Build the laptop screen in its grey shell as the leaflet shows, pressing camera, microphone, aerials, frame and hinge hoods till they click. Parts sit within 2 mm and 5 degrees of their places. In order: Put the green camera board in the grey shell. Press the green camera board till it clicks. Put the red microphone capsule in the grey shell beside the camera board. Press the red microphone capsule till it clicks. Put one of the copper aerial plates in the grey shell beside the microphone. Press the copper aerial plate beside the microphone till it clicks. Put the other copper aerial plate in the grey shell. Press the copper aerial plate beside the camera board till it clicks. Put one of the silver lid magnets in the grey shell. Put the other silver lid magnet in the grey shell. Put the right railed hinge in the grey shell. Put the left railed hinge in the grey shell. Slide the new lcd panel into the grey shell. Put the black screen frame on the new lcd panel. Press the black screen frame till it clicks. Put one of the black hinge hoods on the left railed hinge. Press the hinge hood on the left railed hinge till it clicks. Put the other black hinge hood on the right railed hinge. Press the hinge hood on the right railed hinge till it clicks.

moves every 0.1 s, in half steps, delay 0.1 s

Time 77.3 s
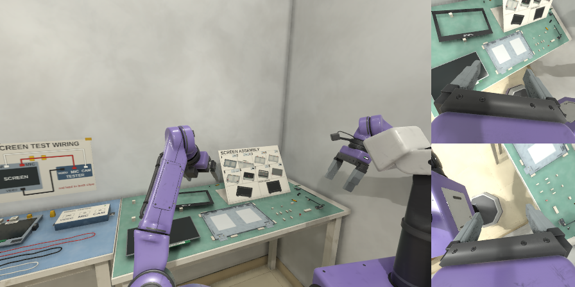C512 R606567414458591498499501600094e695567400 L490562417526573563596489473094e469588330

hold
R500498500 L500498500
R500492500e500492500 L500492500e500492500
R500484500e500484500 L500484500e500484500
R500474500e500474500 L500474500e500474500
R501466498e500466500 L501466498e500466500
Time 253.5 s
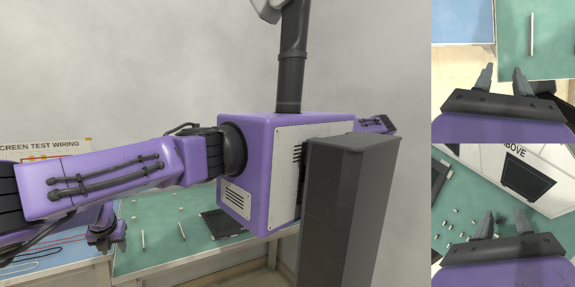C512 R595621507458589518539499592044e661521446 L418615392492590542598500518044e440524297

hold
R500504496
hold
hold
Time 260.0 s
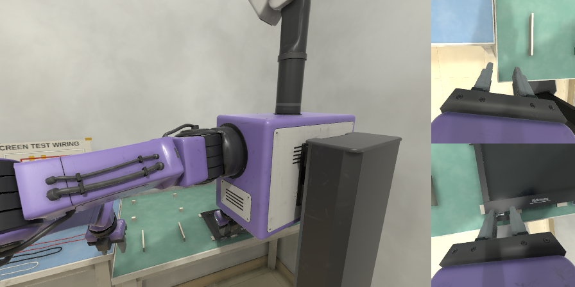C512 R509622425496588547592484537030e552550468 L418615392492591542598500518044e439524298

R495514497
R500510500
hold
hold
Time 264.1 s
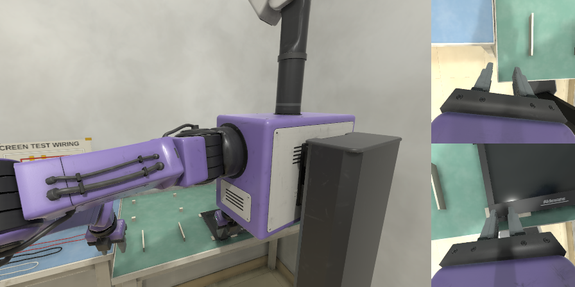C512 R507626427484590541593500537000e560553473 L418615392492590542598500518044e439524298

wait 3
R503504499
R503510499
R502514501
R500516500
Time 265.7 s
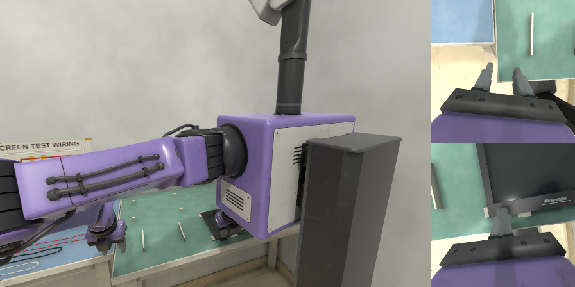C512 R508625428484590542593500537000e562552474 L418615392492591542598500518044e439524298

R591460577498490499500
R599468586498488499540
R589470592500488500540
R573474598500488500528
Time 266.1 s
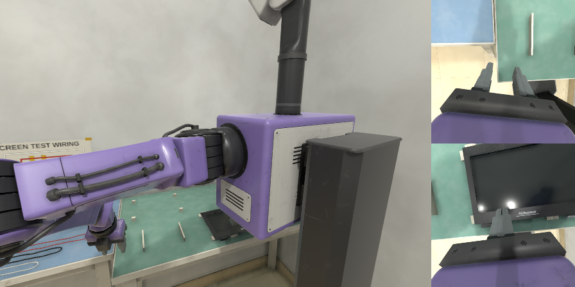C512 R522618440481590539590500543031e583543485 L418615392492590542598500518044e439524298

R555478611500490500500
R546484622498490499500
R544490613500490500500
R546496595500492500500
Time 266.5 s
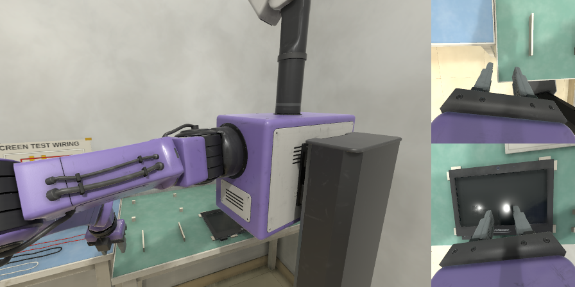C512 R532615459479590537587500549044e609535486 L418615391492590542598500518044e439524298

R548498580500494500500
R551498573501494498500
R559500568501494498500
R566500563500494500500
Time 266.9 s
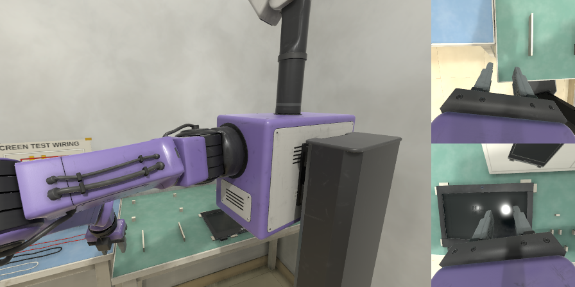C512 R540614473477590536585500553044e626531481 L418615392492590542598500518044e439524298

R574500559500494500500
R578500556500494500500
R579500548500494500500
R580500539500494500500
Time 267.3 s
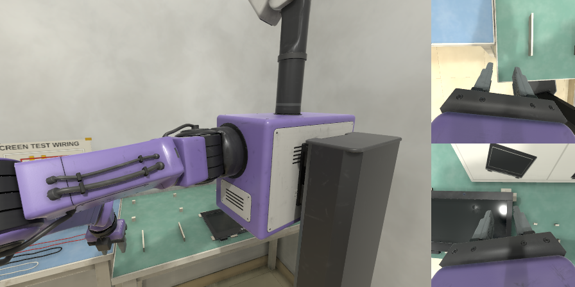C512 R553614483476590535583500556044e643528469 L418615392492590542598500518044e439524298

R577500532500494500500
R582500528500494500500
R597500523500492500500e568492396
R613500520498490499500e570484379
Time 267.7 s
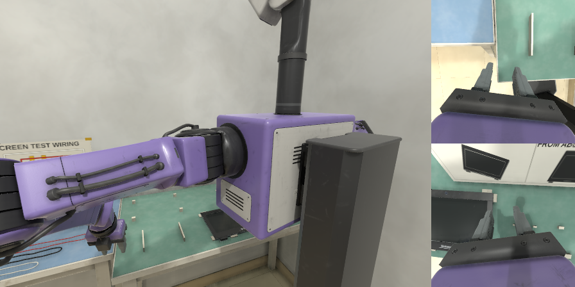C512 R566614489475590534581500559044e656528454 L418615392492590542598500518044e439524298

R620500527499490497500e557480384
R617502543499488497500e541480405
R611506563501488498500e522482438
R606510579500488500500
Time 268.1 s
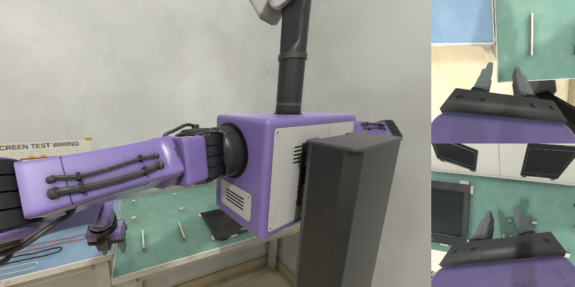C512 R586614494473591532577500564044e664524437 L418615391492590542598500518044e439524298

R605514588500488500500
R606516591498488499500
R604518590498488499500
R600520585500488500500
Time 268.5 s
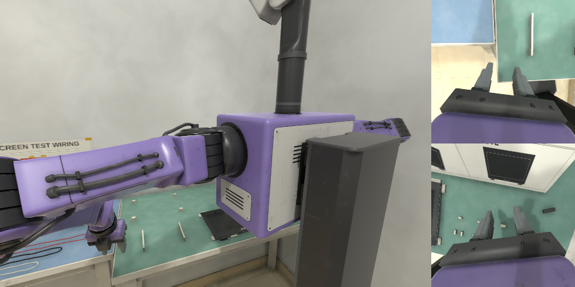C512 R604617509471591529572500569044e664523436 L418615392492591542598500518044e439523298

R588518575501490498500
R573516560501492498500
R555516544501494498500
R539516532500496500500
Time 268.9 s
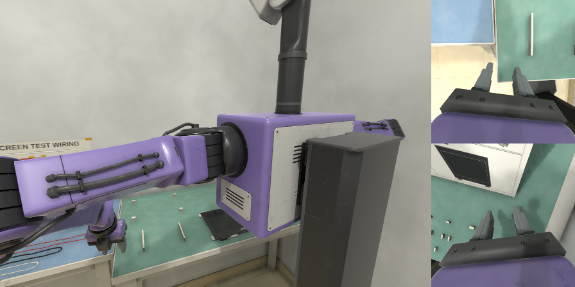C512 R618620521470591528568500573044e663525441 L418615392492591542598500518044e439523298

R522514518
R511508509
hold
R500502500
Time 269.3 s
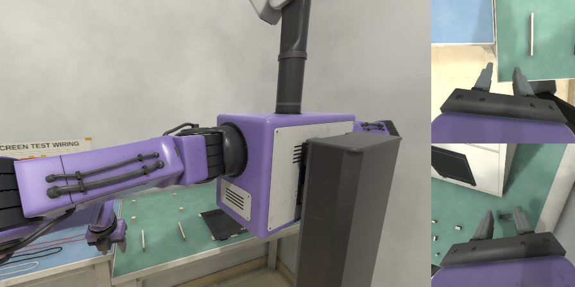C512 R622622524470591527567500574044e662526443 L418615392492591542598500518044e439523298

hold
hold
hold
R500510500500500500495
R501520498501502498500
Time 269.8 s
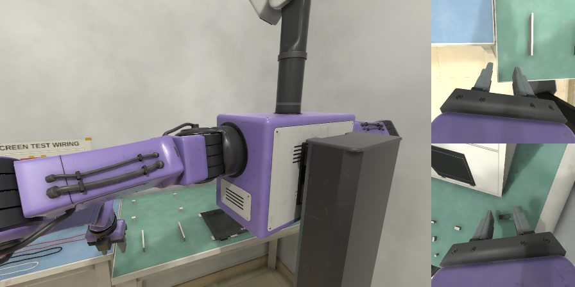C512 R622623524470591527567500574039e662526443 L418615392492591542598500518044e439523298

R501530498501504498500
R503532499
R502526501
R500518500
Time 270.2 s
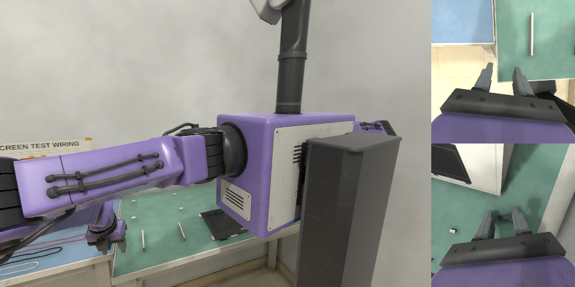C512 R623628524471591528568499573039e660527445 L418615392492591542598500518044e439523298

hold
hold
hold
R500500500500500500488
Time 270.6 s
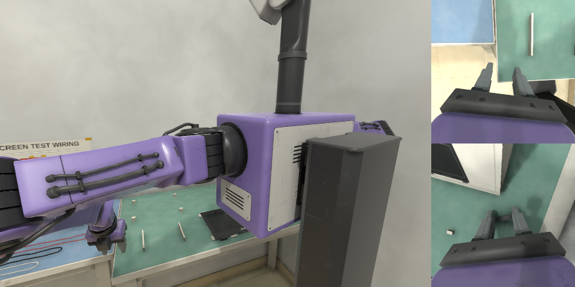C512 R622629524471591528568499573039e660527446 L418615392492590542598500518044e439523298

hold
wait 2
R500500500500500500495
R500494500
R500486500
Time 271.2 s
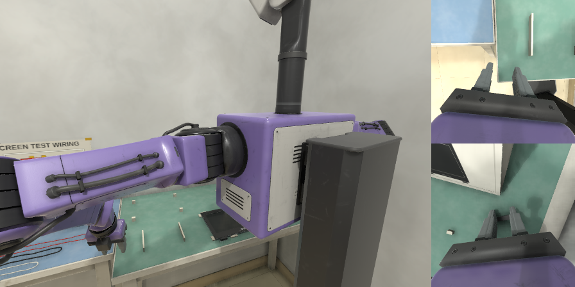C512 R622629524471591528568499573030e660527446 L418615392492591542598500518044e439523298

R500472500
R500464500
R500466500
R500476500
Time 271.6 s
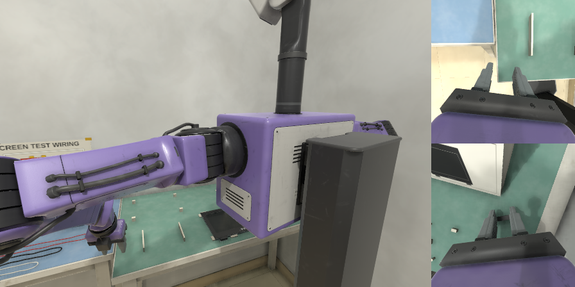C512 R623623524471591528568499573030e662526443 L418615392492591542598500518044e439523298

hold
hold
hold
R493496493500492500500
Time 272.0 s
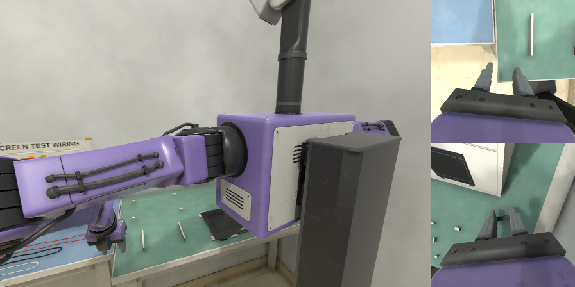C512 R623622524471591528568499573030e662526442 L418615392492591542598500518044e439523298

R485494483500482500500
R474488470502470501500
R469486459503460499500
R465484454503456499500e507490485
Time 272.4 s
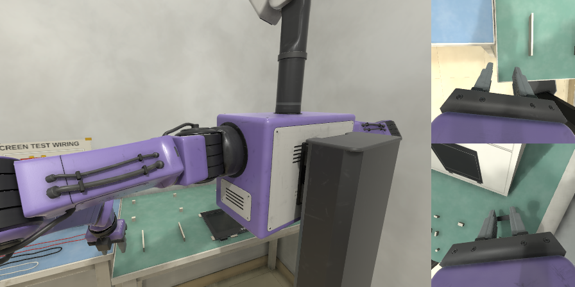C512 R619621520467591524557499582030e663526440 L418615392492591542598500518044e439523298

R463484453501452498500
R462486452501452498500
R462486452501452498500
R462488452502454501500
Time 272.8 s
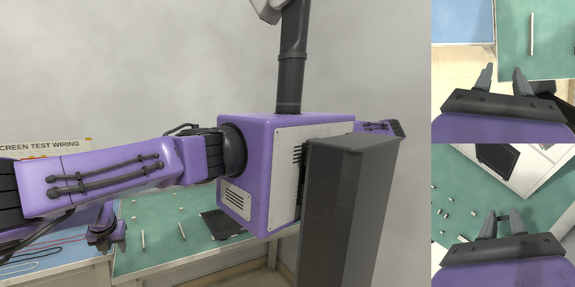C512 R613618512463591516532497595030e663524438 L418615392492591542598500518044e439523298

R463488450502454501500
R464490451502454501500
R462492452503452499500
R463494453503452499500
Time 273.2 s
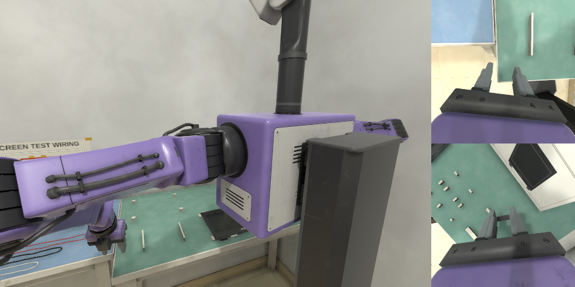C512 R607616504459591506505495600030e664524437 L418615392492590542598500518044e439523298

R462494452503452499500
R462496452502452501500
R463496450502454501500
R463498453502454501500
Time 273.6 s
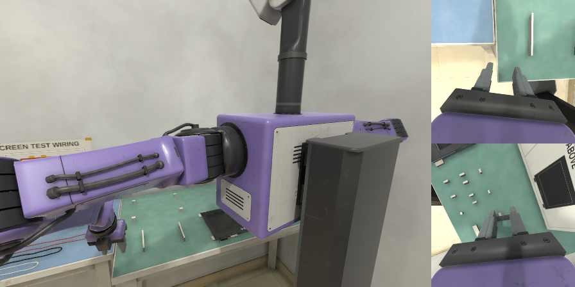C512 R600615496459591496477494597030e664524437 L418615392492591542598500518044e439523298

R463498453502454501500
R463500453502452501500
R462500452502452501500
R462500452502452501500
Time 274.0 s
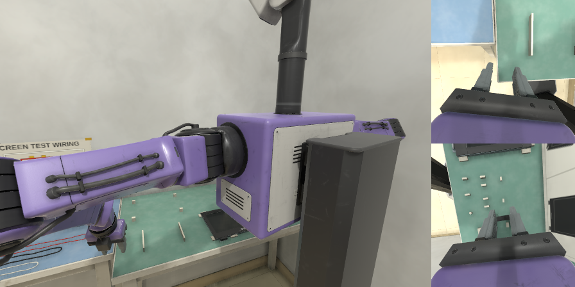C512 R594615488461591487451492587030e663524440 L418615392492591542598500518044e439523298

R462500452502454501500
R464500451502454501500
R464500451501454503500
R464500451501452503500
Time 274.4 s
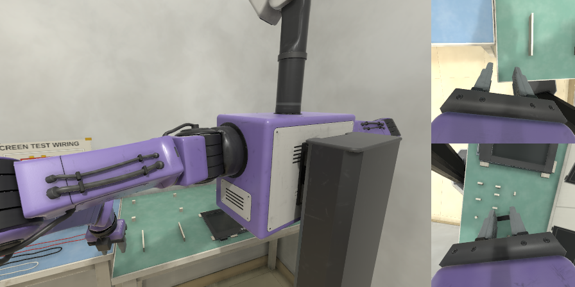C512 R588615479465591477430491571030e661524443 L418615392492591542598500518044e439523298

R462500452501452503500
R462502452502452501500
R462502452502452501500
R463504453501454503500
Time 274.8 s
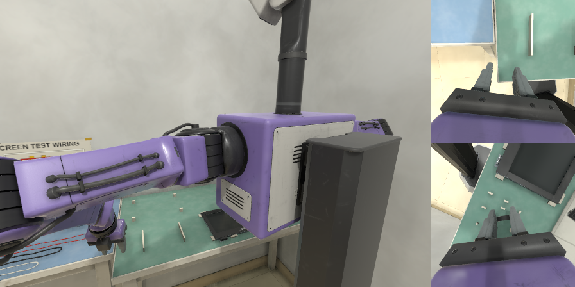C512 R581616471472591469413489548030e659525449 L418615392492591542598500518044e439523298

R463506453501454503500
R463508453501454503500
R463508453501452503500
R462508452501452503500
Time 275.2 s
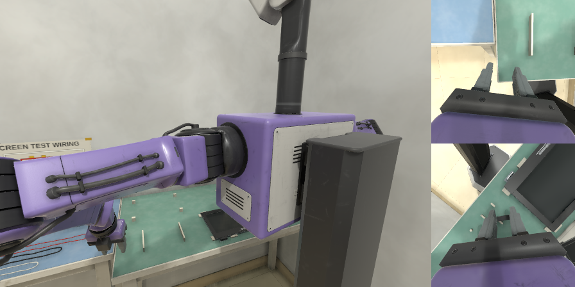C512 R575617463480591463403488522030e654527456 L418615392492591542598500518044e439523298

R463510453499454502500
R462512452499454502500
R463514453501454503500
R464514451501452503500e445524550
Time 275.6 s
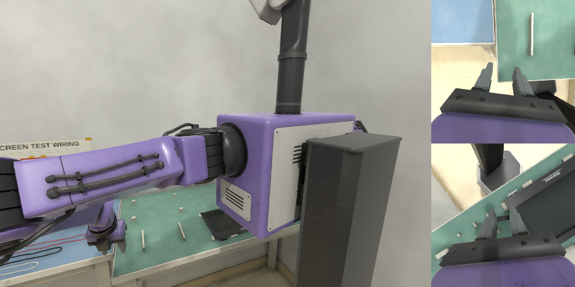C512 R568619455490590458401487495030e647529466 L418615392492591542598500518044e439523298

R464516451501452503500e444528547
R467516455498456503500
R470518462498460503500
R478520474499474502500
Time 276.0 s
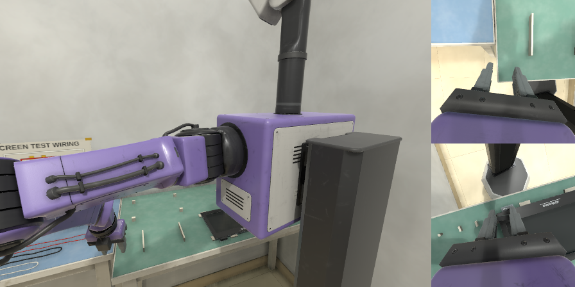C512 R563622448500590457406485469030e637533473 L418615392492591542598500518044e439523298

R488522485
R494518494502496501500
R498512499
hold
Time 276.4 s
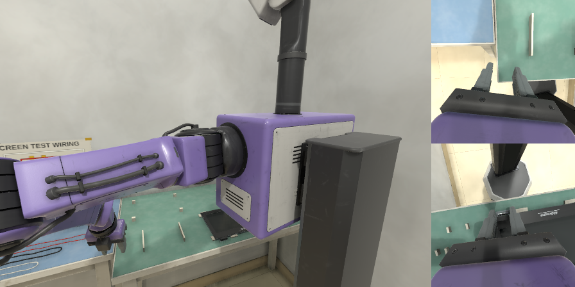C512 R561625446502590457408485463030e633535476 L418615392492591542598500518044e439523298

hold
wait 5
R504500493
R507502488
R510504485
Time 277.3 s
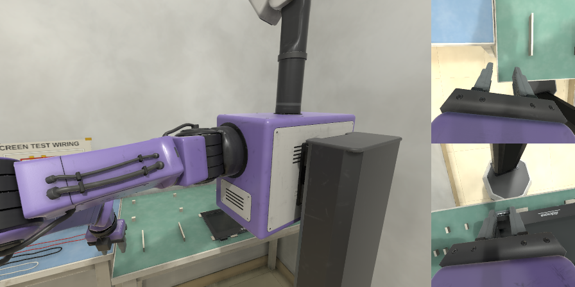C512 R561625445502590457408484463030e634535475 L418615392492591542598500518044e439523298

R507506488
R504508493
R499510497
R498510499
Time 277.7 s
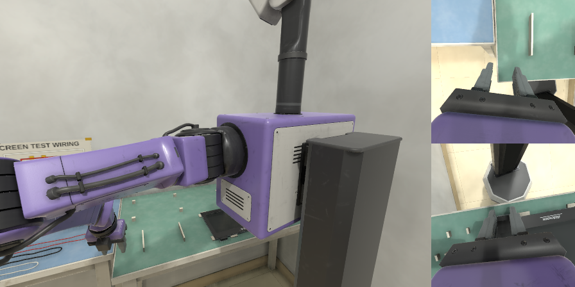C512 R562626443502590457408484463030e634536475 L418615392492590542598500518044e439523298

R497506501
R498504499500500496500
R498502499504500490500
R498504499505500484500
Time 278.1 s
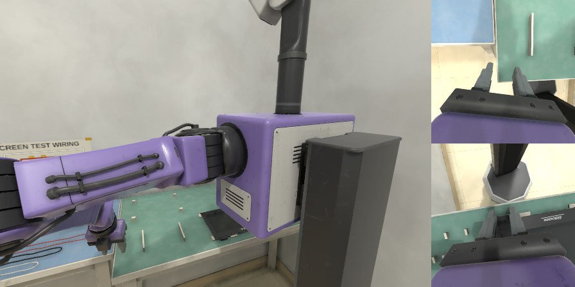C512 R562627443503590457408486463030e632536476 L418615392492590542598500518044e439523298

R497504501507500481500
R498504499507500481500
R500502500508500484500
hold
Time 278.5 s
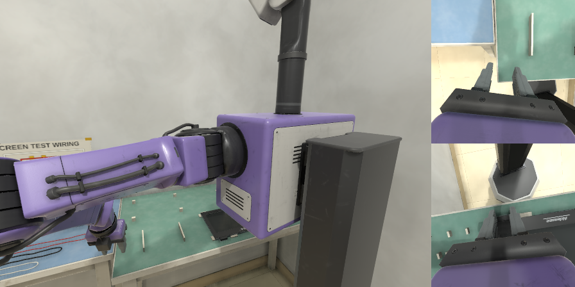C512 R562628443512591461407497463030e627537479 L418615392492591542598500518044e439523298

hold
R500500500
hold
hold
R500500500500500500510
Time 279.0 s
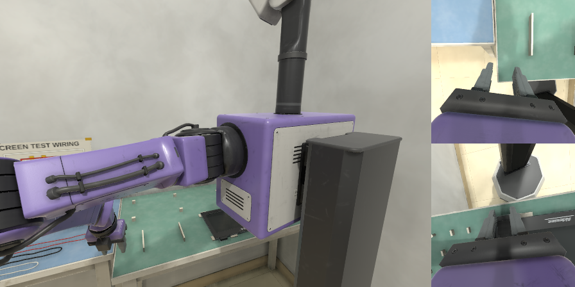C512 R562628443515591462407500463030e625537480 L418615392492591542598500518044e439523298

R500500500500500500504
R501496498
R502486497
R502482497
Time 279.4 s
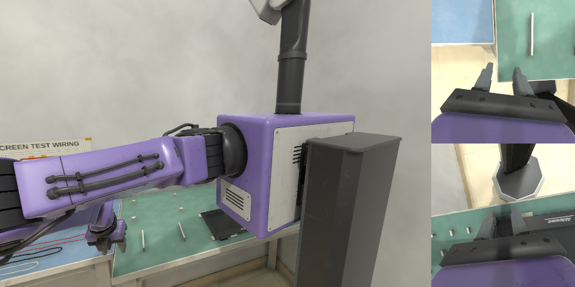C512 R562627443515591462407500463034e626537480 L418615392492591542598500518044e439523298

hold
hold
hold
R500500500498500499466
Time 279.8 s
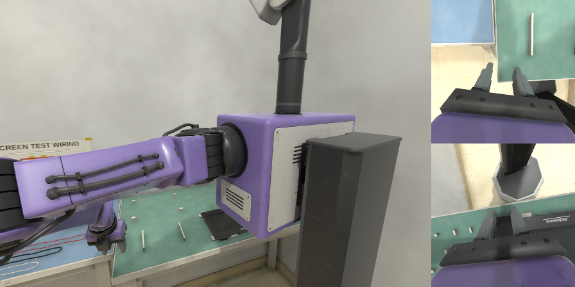C512 R562626443515591462407500463034e626536480 L418615392492590542598500518044e439523298

hold
hold
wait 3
R500506500
R500510500
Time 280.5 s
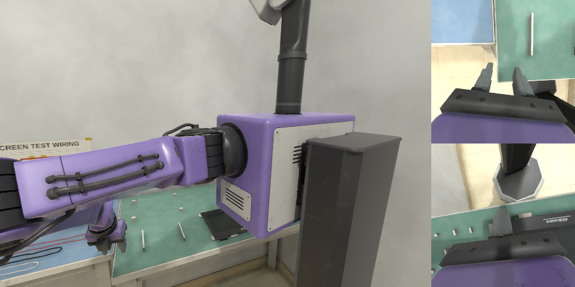C512 R562626443515591462407500463000e626537480 L418615392492591542598500518044e439523298

R500514500
R500514500
R500514500
R500518500
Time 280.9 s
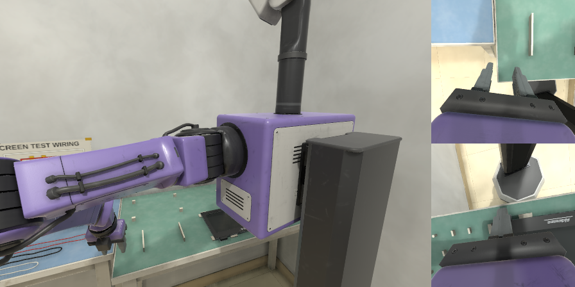C512 R562627443516591462407500463000e625537480 L418615392492590542598500518044e439523298

hold
hold
hold
R500496500
R503476499
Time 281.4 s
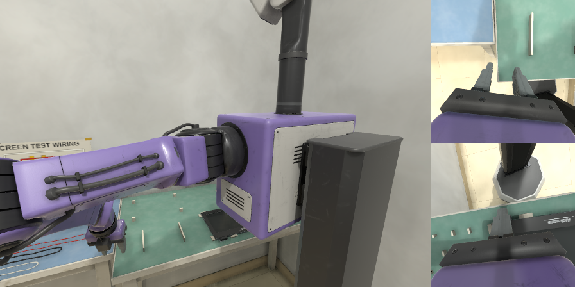C512 R562628443516591462407501463000e625537480 L418615391492590542598500518044e439523298

R508460495499508502500
R516448489500518500500
R526450481500530500500
R532452475500536500540
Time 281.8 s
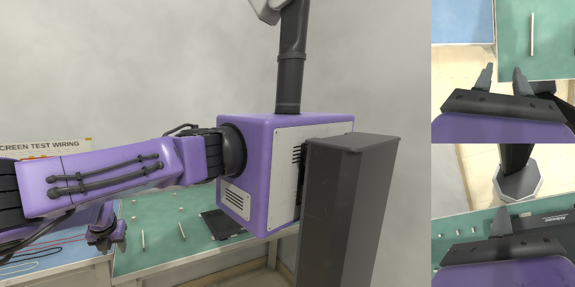C512 R563621442513591461405500468000e632534477 L418615392492591542598500518044e439524298

R536456478497540501540
R532458483497542501537
R526458504498542499500
R516456527498542499500
